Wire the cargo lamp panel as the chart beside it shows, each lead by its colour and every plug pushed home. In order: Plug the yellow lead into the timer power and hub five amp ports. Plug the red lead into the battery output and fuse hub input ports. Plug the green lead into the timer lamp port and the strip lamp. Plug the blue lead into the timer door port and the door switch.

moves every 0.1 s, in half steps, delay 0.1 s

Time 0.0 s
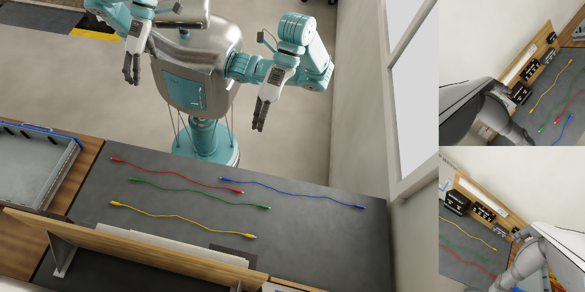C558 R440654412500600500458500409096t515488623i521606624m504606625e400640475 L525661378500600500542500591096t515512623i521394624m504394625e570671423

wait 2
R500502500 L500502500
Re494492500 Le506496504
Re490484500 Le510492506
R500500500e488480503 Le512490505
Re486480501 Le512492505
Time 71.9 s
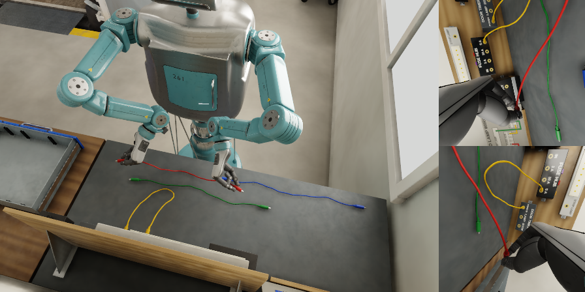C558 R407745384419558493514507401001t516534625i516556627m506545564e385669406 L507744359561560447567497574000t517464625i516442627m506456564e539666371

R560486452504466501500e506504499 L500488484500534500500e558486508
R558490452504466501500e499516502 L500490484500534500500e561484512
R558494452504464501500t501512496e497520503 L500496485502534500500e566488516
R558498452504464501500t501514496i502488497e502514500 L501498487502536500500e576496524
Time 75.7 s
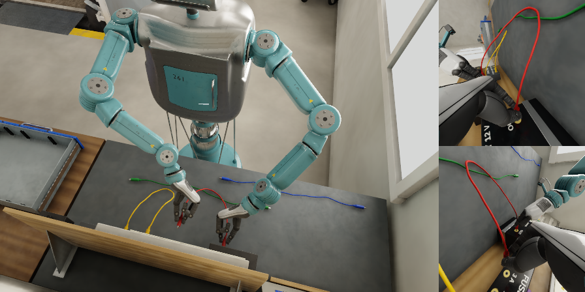C558 R463738328468562429595522477001t516534625i516556627m506545564e402668401 L498753314482561423596495474000t516464625i516442627m506455564e574686387

Lt501489497i502511497
Lt501488496i502512496
Lt501486496i502514496m500500499
Lt501485495i503516495
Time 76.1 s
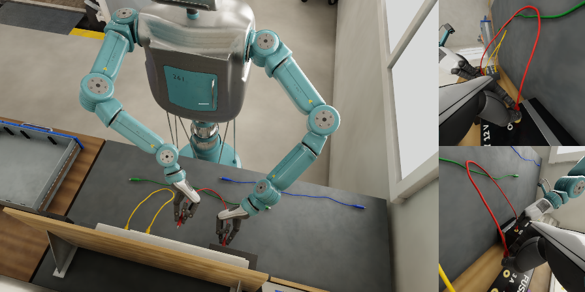C558 R463738328468562429595522477001t516534625i516556627m506545564e402668401 L498753314482561423596495473000t516463625i516442627m506455564e574686387

L499498494t501483494i503518494
L500496492i503519493
L500496490t501484494
L499496486
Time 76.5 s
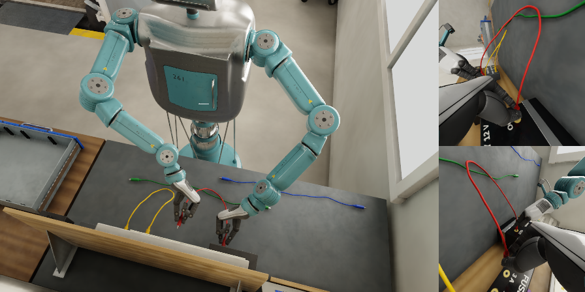C558 R463738328468562429595522477001t516534625i516556627m506545564e402668401 L498753314482561423596495473000t516463625i516442627m506455563e573686387

hold
hold
hold
L501498496t500492497i502509497
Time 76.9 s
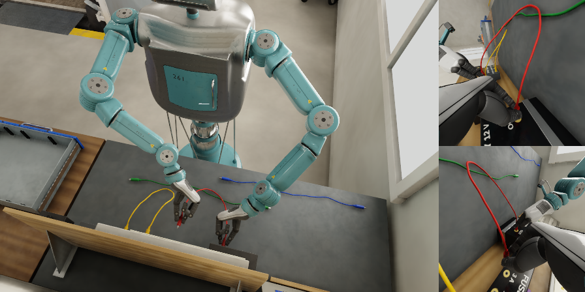C558 R463738328468562429595522477001t516534625i516556627m506545564e402668401 L498752313482561423596495473000t517463625i516442627m506455563e573686387

L500498500500500500500t500499500i500501500
L498500500t500501500i500499500
L499500502t500501500i499499500
L500504506498498500500t500502500i500498500
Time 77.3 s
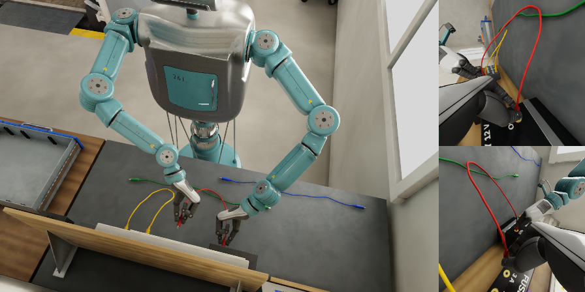C558 R463738328468562429595522477001t516534625i516556627m506545564e402668401 L497752313482561423596495473002t517465625i516441627m506455563e573686387

L501508512t500502500i500497500
L502510516500496500500t499508500i499492499m500501504
L504508516498496500500t499508500
L502504510t499505500i499495499m500502505
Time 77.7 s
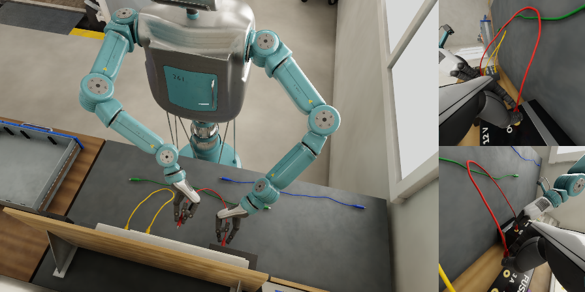C558 R463738328468562429595522477001t516534625i516556627m506545564e402668401 L498754316483560422597495475009t516470625i515436627m506456565e574685388

Li500499499m500500506
Lm500500505
Lm500499505
Lm500500502
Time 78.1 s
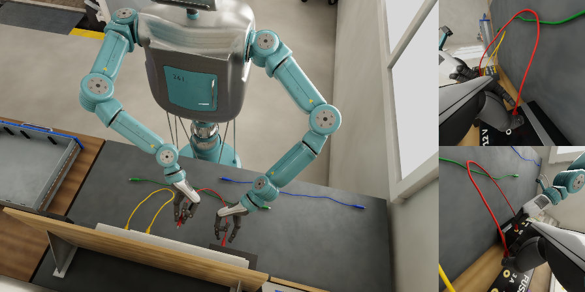C558 R463738328468562429595522477001t516534625i516556627m506545564e402668401 L498754317483560422597495476014t515473625i515433625m507457571e575686388

Lt500493499i501505500m500500502
L502498500
Li500505500
Lt500496500i500505500
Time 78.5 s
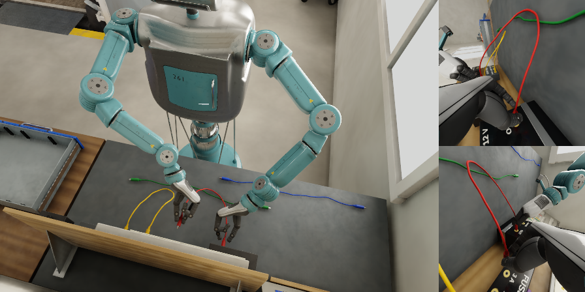C558 R463738328468562429595522477001t516534625i516556627m506545564e402668401 L498754317483560422597495476005t515467624i516438625m507457574e575685388

Li500505500
Lt500497500i501505500
Lt500496500i501505500
Lt500496500i501505500
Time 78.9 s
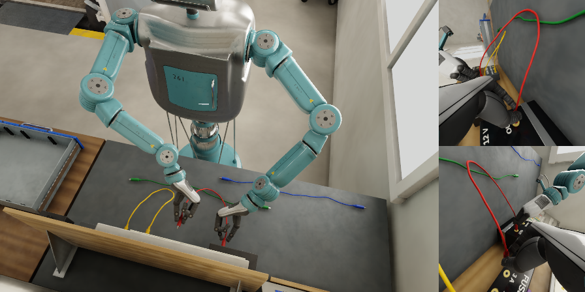C558 R463738328468562429595522477001t516534625i516556627m506545564e402668401 L498754317483560422597495476000t516464624i516443626m507457574e575685388

Lt499496500i500506500
Lt500497499i500505498
Lt500491498i501510497m500500497
Lt501490497i502511496
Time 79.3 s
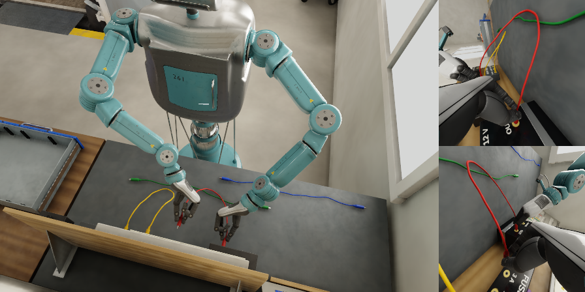C558 R463738328468562429595522477001t516534625i516556627m506545564e402668401 L498754317483560422597495476000t515463625i516445626m507457573e575685388

Lm500500497
Lm500500497
Lm500500497
Lm500500497
L498496499
L497494497m500500497
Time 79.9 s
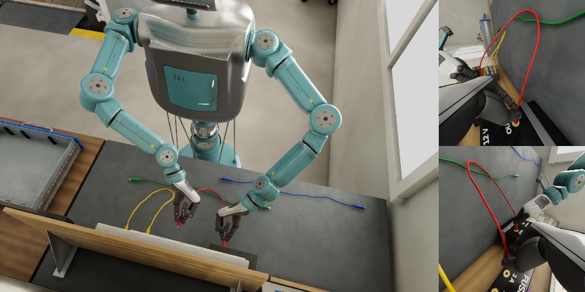C558 R463738328468562429595522477001t516534625i516556627m506545564e402668401 L498754317483560422597495476000t516463625i516446626m507457568e575685388

L498496492
L497496488m500500497
L498496484
L499496480
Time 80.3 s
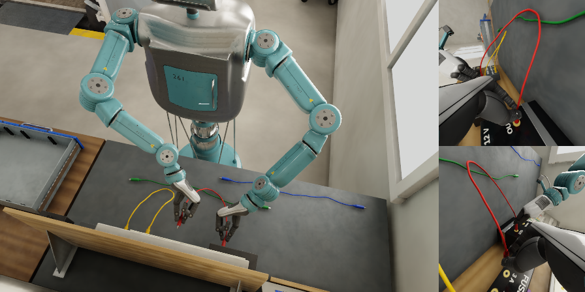C558 R463738328468562429595522477001t516534625i516556627m506545564e402668401 L498753316483560422597495475000t517463625i517446626m507456565e574685387

L499496478t499490497m500499498
L498494476
L499494478
hold
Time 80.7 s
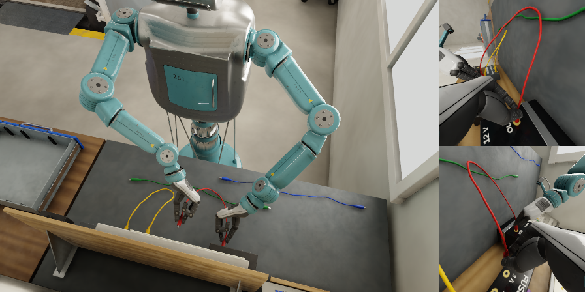C558 R463738328468562429595522477001t516534625i516556627m506545564e402668401 L498753315483561422597495475000t518463625i517446626m507456563e573685387

L500498490
L500500492
L500500492
hold
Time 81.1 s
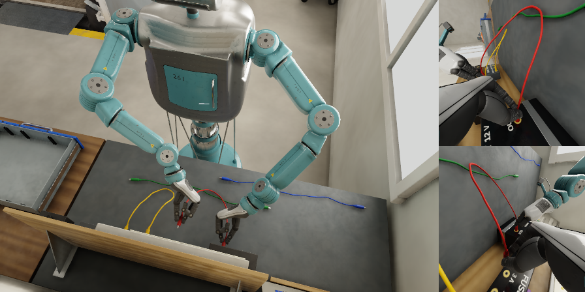C558 R463738328468562429595522477001t516534625i516556627m506545564e402668401 L498753314483560422597495475000t518463625i517446626m507455563e574685387

L500500492
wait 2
L499500496t498492497i501507497m500500501
L498498500t498500498i500498499m500501504
Lt498509500i499489500m500501509
L499496502t498512500i499486500m500501506
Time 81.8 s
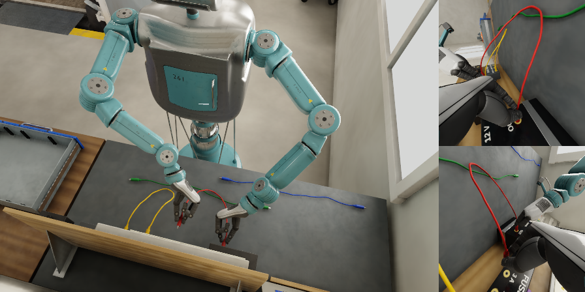C558 R463738328468562429595522477001t516534625i516556627m506545564e402668401 L497752314483560422597495476001t517465624i516443625m507457567e574685387

R506500500499500496500 L501484514t499511500i499487500
R515502500496500493500 L507470521t499505500i499494500m500500502
R520502499493500489500 L514454515501498496500
R524502498493500487500 L519442503502500491500m500500502
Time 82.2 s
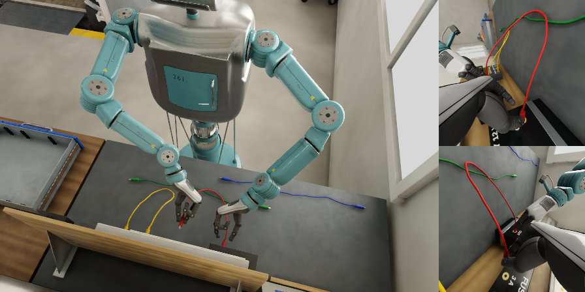C558 R466739327471562427596517476001t516534625i516556627m506545564e401671401 L499747318484560422597494476017t515475625i515431625m507457571e576676386

R526504496493500487500 L527432483500500485500m499500502
R527504493493498487500 L531430467502498483500m499500502
R526504489493498489500 L530432462502498483500
R522504482494500491500 L526442465500500485500m500499501
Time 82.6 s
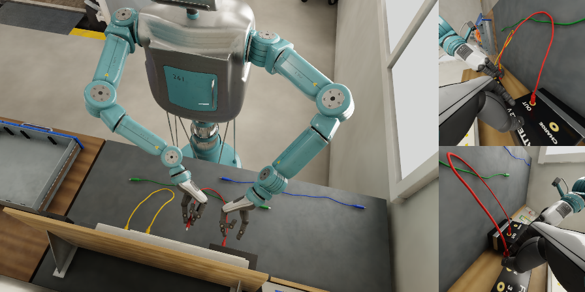C558 R471739326476561424597508476001t516534625i516556627m506545564e403678402 L505732312491562422596484477016t515475625i515431625m506457573e574657384

R517502479 L520454472501500487500
R510500481 L516466480502498491500
R503500489 L508480490
R501500496 L503494497500500498500
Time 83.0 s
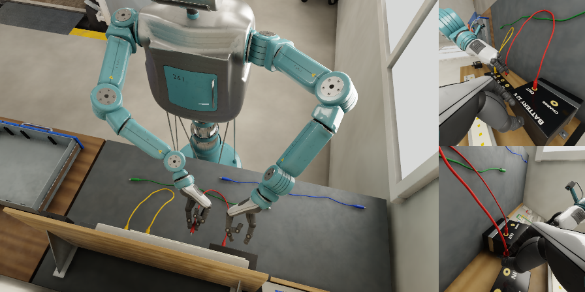C558 R474740322478560423597505476001t516534625i516556627m506545564e406680402 L508725308496563422595478477017t515475625i515431625m506456574e571649384

L500500500
hold
hold
R497500478e509512502
R494500458e519516503
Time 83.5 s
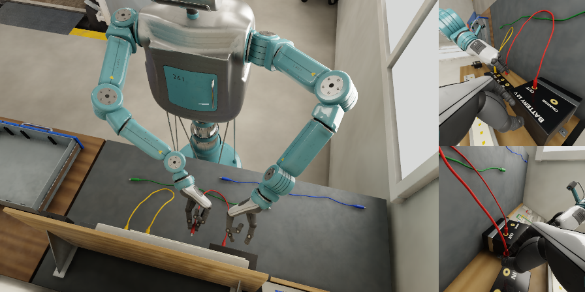C558 R474740322478560423597506476001t516534625i516556627m506545564e407681402 L509725308496563422595477477017t515475625i515431625m506456574e571649384

R493500456498500499500e525514500
R495498464e523510500
R496498474e517510502
R498498484500500500500e513508501
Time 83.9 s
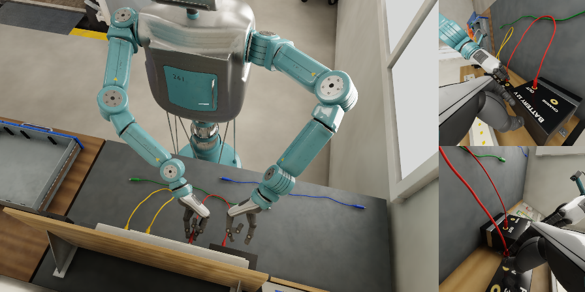C558 R472739313478559423597505476001t516534625i516556627m506545564e412683402 L508725308496563422595477477017t515475625i515431625m506456574e571649384

R495500489e508506500
R496500491e506504499
R496500493e504504499
Rt501513496
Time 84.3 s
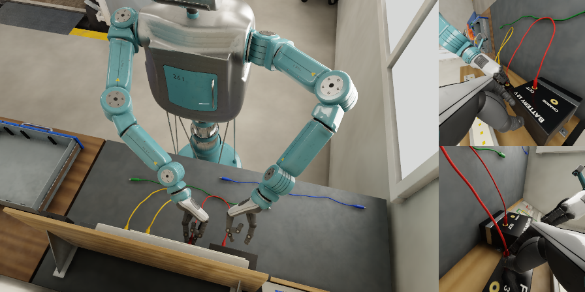C558 R472739311478560423597505476001t516534625i516556627m506545564e413684402 L508725308496562422595477477017t515475625i515431625m506456574e571649384

R497500497t501514496i502489497
Rt501516495i502487496m500500499
Rt501517494i502486495
R495500497t501518493i502483494
